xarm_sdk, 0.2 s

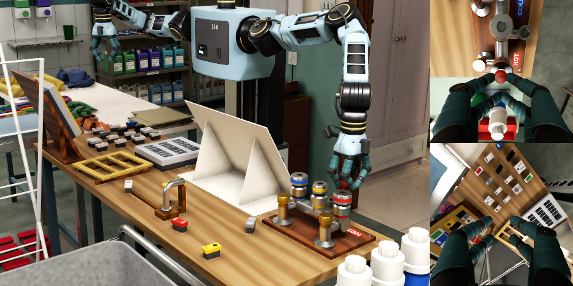R 321 -399 355, 0 0 -100, -71 71 0, 27, tips 19 -22 131, 19 22 131, -19 22 131, -19 -22 131. L 201 703 170, 0 0 -100, -100 0 0, 15, tips 19 14 131, 19 -17 131, -19 -6 127, -19 6 127. Base. Camera 1208 1537 684, -56 -77 -31, -81 59 -1
right.set_servo_cartesian([320.8, -399.1, 355.2, 179.8, -0.1, -134.9])
right.set_gripper_position(207)
right.move_thumb(18.6, -21.7, 131.2)
right.move_index(18.6, 21.7, 131.3)
right.move_middle(-18.6, 21.7, 131.3)
right.move_ring(-18.6, -21.8, 131.3)
left.set_servo_cartesian([201.3, 703.2, 169.6, -179.9, 0.1, -90.1])
left.set_gripper_position(113)
left.move_thumb(19.0, 14.1, 130.8)
left.move_index(18.6, -17.0, 130.8)
left.move_middle(-18.6, -6.1, 127.1)
left.move_ring(-18.6, 6.1, 127.4)
base.move(0.0, 0.0, 0.0)

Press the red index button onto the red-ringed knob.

right.set_servo_cartesian([320.8, -399.2, 355.2, 179.8, -0.1, -134.9])
right.move_thumb(18.6, -21.9, 131.3)
right.move_index(18.6, 21.7, 131.4)
right.move_middle(-18.6, 21.7, 131.4)
right.move_ring(-18.6, -21.7, 131.4)
left.set_servo_cartesian([201.5, 703.1, 167.0, -179.9, 0.1, -90.1])
left.set_gripper_position(0)
left.move_thumb(19.0, 4.1, 127.2)
left.move_index(18.6, -0.4, 124.6)
left.move_middle(-18.6, -0.3, 124.2)
left.move_ring(-18.6, 0.4, 124.0)
base.move(0.0, 0.2, 0.0)
